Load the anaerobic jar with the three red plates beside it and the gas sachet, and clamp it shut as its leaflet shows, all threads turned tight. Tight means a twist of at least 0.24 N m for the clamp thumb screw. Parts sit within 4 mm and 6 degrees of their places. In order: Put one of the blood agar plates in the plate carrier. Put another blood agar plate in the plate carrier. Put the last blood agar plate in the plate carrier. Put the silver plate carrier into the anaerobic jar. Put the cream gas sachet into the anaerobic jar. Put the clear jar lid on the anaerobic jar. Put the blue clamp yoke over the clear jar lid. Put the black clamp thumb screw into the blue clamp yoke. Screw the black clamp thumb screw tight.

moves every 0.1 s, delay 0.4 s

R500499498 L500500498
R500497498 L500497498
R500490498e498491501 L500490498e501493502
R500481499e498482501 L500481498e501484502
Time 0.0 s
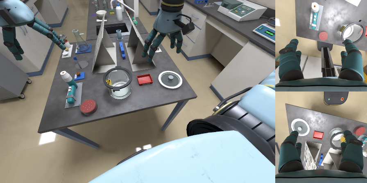C555 R525557339500600500410500455112t519434631i519566631m481566631r481434631e589502297 L417550335500600500589500545112t519566631i519434631m481434631r481566631e418510259

R500473499e498474501 L499473498e502477502
R500469498e497472500 L499470497e503475503
R499471498e498473501 L500471498e502476502
R499472498e498473501 L500472498e501476502
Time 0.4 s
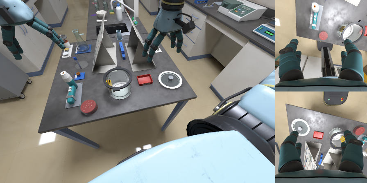C555 R525556339500600500410500455112t519434631i519566631m481566631r481434631e589503297 L417549335500600500589500545112t519566631i519434631m481434631r481566631e418511259

R500475498e499474502 L500475498e500476502
R500479499e499475502 L499480498e498476500
R500487498e499483502 L500488498e498483500
hold
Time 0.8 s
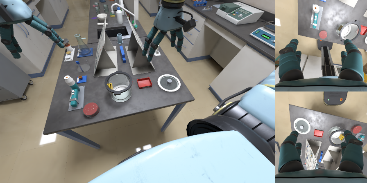C555 R525555339500600500410500455112t519434631i519566631m481566631r481434631e589502297 L417548335500600500589500545112t519566631i519434631m481434631r481566631e418510260

hold
hold
Rt500504500i500496500m500496500r500504500 L501510496t500496500i500504500m500504500r500496500
Rt500512500i500488500m500488500r500512500 L503522494t500492503i500512504m500512504r500488504
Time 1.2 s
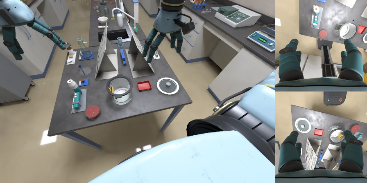C555 R525557339500600500411500455112t519434631i519566631m481566631r481434631e589502297 L417550335500600500589500545112t519566631i519434631m481434631r481566631e418510259

Rt500512500 L505537491t500497500i500503500m500503500r500497500
Rt500511500i500489500m500489500r500511500 L506547490t500491502i500515503m500515503r500485503
Rt500511500i500490500m500490500r500510500 L508558489t500502499i500497499m500497499r500503499
Rt500511500i500489500m500489500r500511500 L510564488t500492501i500514502m500514502r500486502e479517496
Rt500511500i500489500m500489500r500511500 L511568487t500505498i500493497m500493497r500507497e481520499
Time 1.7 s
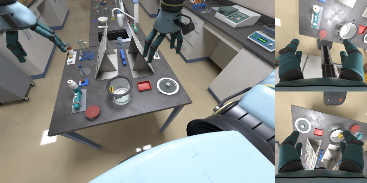C555 R525557339500600500411500455106t519439632i519561632m481561632r481439632e589502297 L418554334500600500589500545108t519562632i519438632m481438632r481562632e416510258

Rt500511500i500490500m500490500r500510500 L511569487e485520502
Rt500511500i500489500m500489500r500511500 L511570486e487523504
Rt500512500i500489500m500489500r500511500 L511570486e487529506
Rt500512499i500489499m500489499r500511499 L511570486
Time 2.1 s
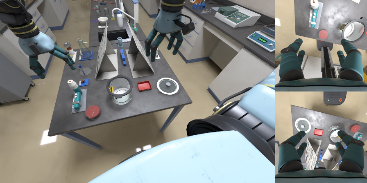C555 R525557339500600500411500455077t519455631i519548632m481548632r481452632e590502297 L421573331499600500589501545097t519558633i519445634m481445634r481555634e409513256

Rt500513499i500488499m500488499r500512499 L511570487r500501500e492534509
Rt500506500i500487500m500487500r500513500 L510568487i500499500m500499500e494536510
Rt500505500i500490500m500490500r500510500 L510566488e497536510
Ri500495500m500495500r500505500 L508558490e497538508
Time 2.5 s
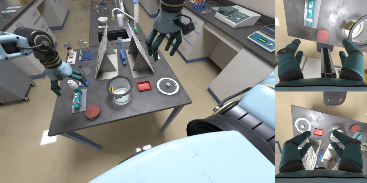C555 R525557339500600500411500455051t519468632i519535632m481535632r481465632e590502297 L424598327499600500589501545107t519562631i519439631m481439631r481561631e404521257

Rt500504499i500495499m500495499r500505499 L507550491e498535506
Rt500511497i500485495m500485495r500515495 L505538494e500528505
Rt500503499i500494498m500494498r500506498 L503528495e502518504
Rt500497501i500503501m500503501r500497501 L501516497e502508502
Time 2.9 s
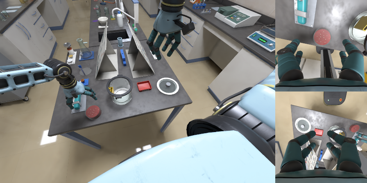C555 R525557339500600500411500455028t519479631i519523631m481523631r481477631e590502297 L428620324500600499589500545108t519562631i519438631m481438631r481562631e402533260

hold
hold
hold
hold
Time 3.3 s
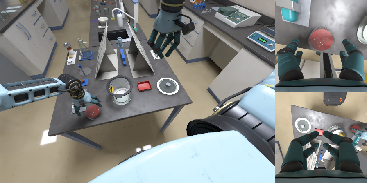C555 R525557339500600500410500455008t519487629i519511629m481511629r481489629e590502297 L430638321500600499589500545108t519562631i519438631m481438631r481562631e402543262

hold
hold
R500499497 L500499498
hold
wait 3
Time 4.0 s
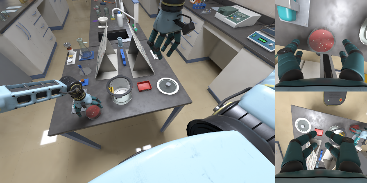C555 R525557339500600500410500455021t519482631i519518631m481518631r481482631e590502297 L430640321500600500589500545108t519562631i519438631m481438631r481562631e402544263

L500509499
L500520499
Re498500502 L500530499e503526503
L500533499e503530502
L500530499
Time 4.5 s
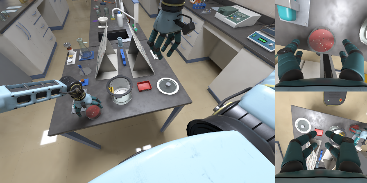C555 R525556338500600500411500455021t519482631i519519631m481519631r481481631e590502297 L430640321500600500589500545108t519562631i519438631m481438631r481562631e402544262

L500524499501500500500
L500515498
hold
hold
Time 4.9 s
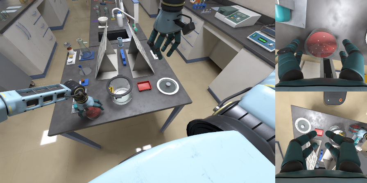C555 R525556338500600500411500455021t519482631i519519631m481519631r481481631e590502297 L430648321500600499589500545108t519562631i519438631m481438631r481562631e403551264

hold
hold
Lt500488500i500513500m500513500r500488500
hold
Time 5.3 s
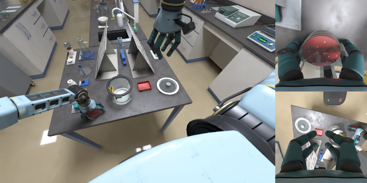C555 R525556338500600500410500455021t519482631i519519631m481519631r481481631e590502297 L431655321500600500589500545108t519562631i519438631m481438631r481562631e404555264

L500499499t500489500i500512500m500512500r500488500
Lt500489500i500511500m500511500r500489500
Lt500496500i500501500m500501500r500499500
Lt500497501i500507501m500506501r500495501
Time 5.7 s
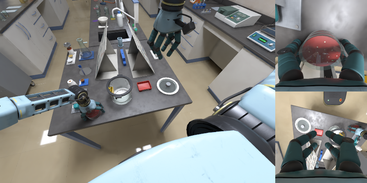C555 R525556338500600500410500455021t519482631i519519631m481519631r481481631e590502297 L430655321500600500589500545095t519556631i519444631m481444631r481556631e404555264

Lt500492501i500516501m500514501r500487501
Lt500487500i500523499m500522499r500479499
L500496499i500522499m500519499r500481499
L500489499t500487500i500521499
L497478498
L494469495
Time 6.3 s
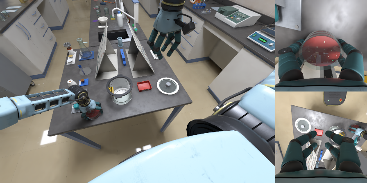C555 R525556338500600500411500455021t519482631i519519631m481519631r481481631e590502297 L431655321500600500589500545079t519548632i519453631m481454632r481546632e404555264

L489458493
R499499498 L485450490
L481443489
L479441488
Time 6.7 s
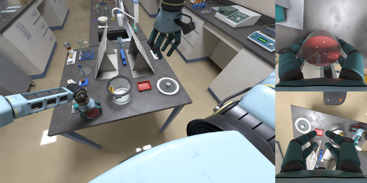C555 R525556338500600500410500455021t519482631i519519631m481519631r481481631e590502297 L430650321500600500589500545078t519547631i519453631m481454632r481546632e403553263

L477440487e484468474
L477440486
L477444486
L479450487
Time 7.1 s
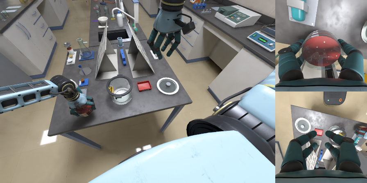C555 R525556338500600500411500455021t519482631i519519631m481519631r481481631e590502297 L425633318500600501589500545078t519547631i519453631m481454632r481546632e396543257

L482461489
L485473491
L489485494
L494492496
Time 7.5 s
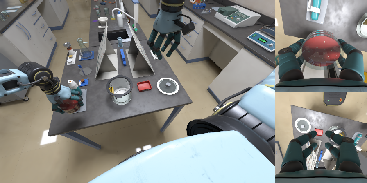C555 R525557338500600500411500455021t519482631i519519631m481519631r481481631e590502297 L417613314500600501589499545078t519547631i519453631m481454632r481546632e391533247

hold
hold
hold
hold
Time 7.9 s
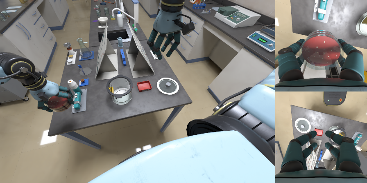C555 R525556339500600500411500455021t519482631i519519631m481519631r481481631e590502298 L412604311500600501589499545078t519547631i519453631m481454632r481546632e388529241

hold
B502500499
B507499498
B514498496
B521497494
B528496492
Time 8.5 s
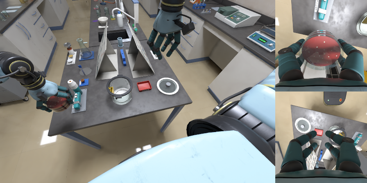C555 R525556339500600500411500455021t519482631i519519631m481519631r481481631e590502297 L412604311500600500589500545078t519547631i519453631m481454632r481546632e388529240

B534495490
B540494488
B545493487
B549492486
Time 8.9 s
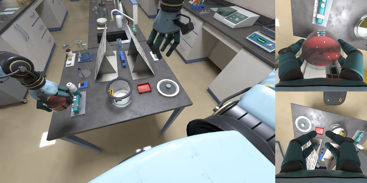C554 R524556339500600500410500455021t519482631i519519631m481519631r481481631e589502298 L411604312500600500589500545078t519547631i519453631m481454632r481546632e388529240

B551492485
B553492484
B555491483
B555491483
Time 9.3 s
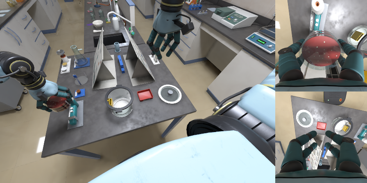C555 R524556339500600500411500455021t519482631i519519631m481519631r481481631e590502296 L411604311500600500589500545078t519547631i519453631m481454632r481546632e389529238

B554492484
B552492485
B548492486
B544493487
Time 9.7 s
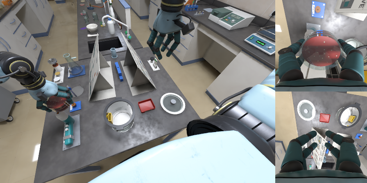C555 R524556339500600500411500455021t519482631i519519631m481519631r481481631e590502298 L412604311500600500589500545078t519547631i519453631m481454632r481546632e388529241

B540494488
B534495490
B527496492
B521497494
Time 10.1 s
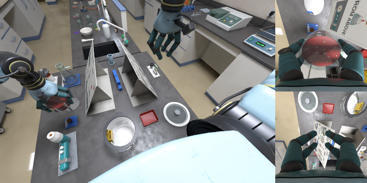C555 R525557338500600500411500455021t519482631i519519631m481519631r481481631e591502295 L412604311500600500589500545078t519547631i519453631m481454632r481546632e389529237

B514498496
hold
hold
hold
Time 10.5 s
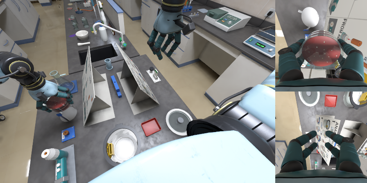C555 R525557338500600500411500455021t519482631i519519631m481519631r481481631e591502295 L412604310500600500589500545078t519547631i519453631m481454632r481546632e389529238

hold
hold
hold
L490507503500496500500
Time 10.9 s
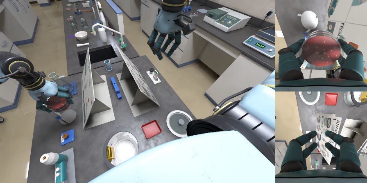C555 R525556338500600500411500455021t519482631i519519631m481519631r481481631e590502297 L412603310500600500589500545078t519547631i519453631m481454632r481546632e388529240

L479514505500491500500
L465523508500482500500
L457528511500476500500
L454532512500473500500
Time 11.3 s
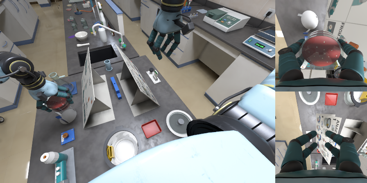C555 R524557339500600500410500455021t519482631i519519631m481519631r481481631e590502297 L411604311500600500589500545078t519547631i519453631m481454632r481546632e388529240

L458532511500475501500
L469529508501481501500
L481523505501488501500
L491514501501494501500
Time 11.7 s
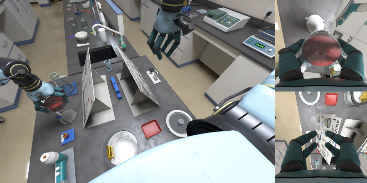C555 R525556339500600500411500455021t519482631i519519631m481519631r481481631e590502298 L399612315501600499577500563078t519547631i519453631m481454632r481546632e387534242

L497506499501497501500
Lt499487500i501521499m501518499r501481499
hold
Li501521499m501518499r501481499
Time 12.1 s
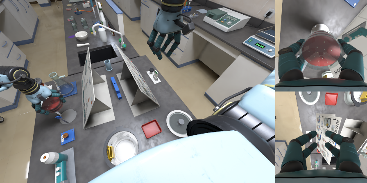C555 R525557338500600500411500455021t519482631i519519631m481519631r481481631e590502297 L390621317501600499563500578078t519547631i519453631m481454632r481546632e389540245

L500501499i501521499m501518499r501481499
L501509499500501501500i501521499m501518499r501481499
L502519498501502501500i501521499m501518499r501481499
L502528497i501521499m501518499r501481499
L502532496i501521499m501518499r501481499
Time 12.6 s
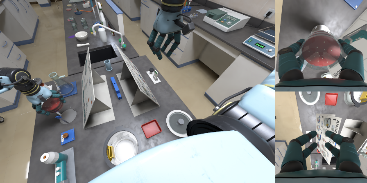C555 R525556338500600500410500455021t519482631i519519631m481519631r481481631e590502297 L388623318500600500561500580078t518547631i519453631m481454632r481546632e388541246

L501530496500501500500i501521499m501518499r501481499
L502524497i501521499m501518499r501481499
L501514497i501521499m501518499r501481499
L501506498i501521499m501518499r501481499
